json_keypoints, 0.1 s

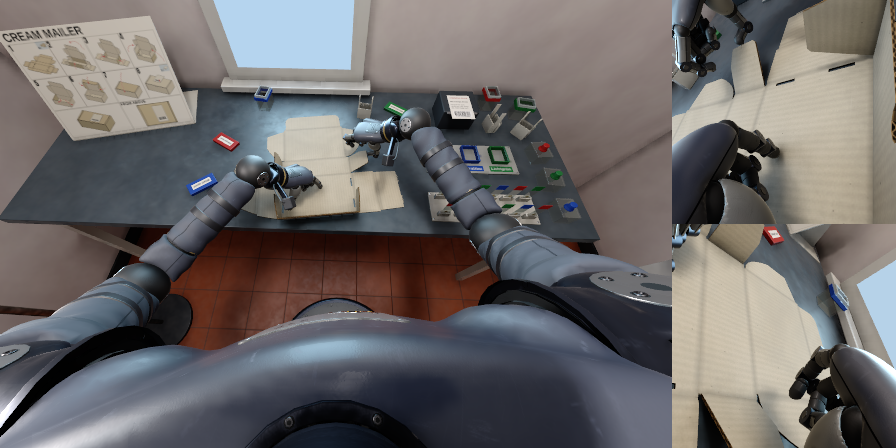R 631 -148 805, 26 2 -97, 51 85 16, 28, tips 15 17 107, 16 76 108, 6 44 74, -10 40 66, -21 39 60. L 501 40 772, 2 0 -100, -56 83 -1, 72, tips 15 13 123, 15 -104 124, 6 -43 74, -10 -40 66, -21 -39 60. Base. Camera 106 -8 1386, 43 -5 -90, -12 -99 0
{"right": {"points": [599.7, -150.7, 921.2, 618.5, -168.4, 801.6, 643.0, -127.7, 809.1], "thumb": [15.2, 17.0, 106.6], "index": [16.1, 76.5, 107.5], "middle": [6.2, 43.6, 74.4], "ring": [-10.0, 40.0, 66.4], "little": [-21.2, 39.0, 60.1]}, "left": {"points": [499.1, 40.7, 892.4, 475.7, 78.2, 771.9, 526.6, 2.0, 773.0], "thumb": [14.6, 13.0, 122.6], "index": [15.0, -104.0, 124.0], "middle": [6.0, -43.3, 73.9], "ring": [-9.8, -40.4, 65.8], "little": [-21.3, -39.3, 59.7]}, "base": [0.0, 0.0, 0.000]}

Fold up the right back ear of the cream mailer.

{"right": {"points": [602.2, -134.3, 929.3, 620.8, -150.9, 809.6, 644.7, -111.4, 816.9], "thumb": [18.2, 19.0, 105.6], "index": [16.0, 76.5, 107.5], "middle": [6.2, 43.6, 74.5], "ring": [-10.0, 39.8, 66.7], "little": [-20.9, 39.8, 59.4]}, "left": {"points": [499.4, 42.5, 875.1, 478.6, 74.5, 755.0, 521.2, 10.3, 755.3], "thumb": [16.1, -9.9, 127.7], "index": [16.7, -91.6, 126.8], "middle": [6.0, -43.2, 74.0], "ring": [-9.8, -40.5, 65.8], "little": [-21.0, -39.3, 59.8]}}
